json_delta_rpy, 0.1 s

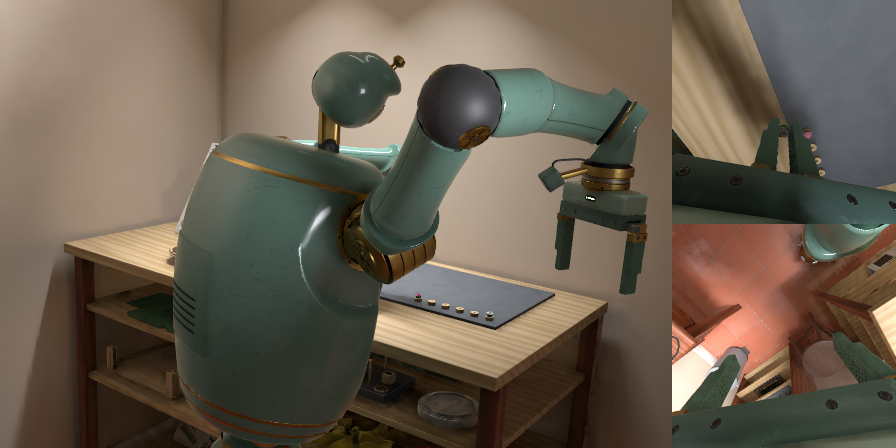R 324 -422 278, 0 0 -100, 0 100 0, 110. L 444 290 111, 0 0 -100, 99 -14 0, 13. Base. Camera -490 -1164 565, 46 86 -22, 88 -47 5

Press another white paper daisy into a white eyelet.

{"left": {"position": {"x": -12.1, "y": 20.1, "z": 0.4}, "grip": 0.00}}
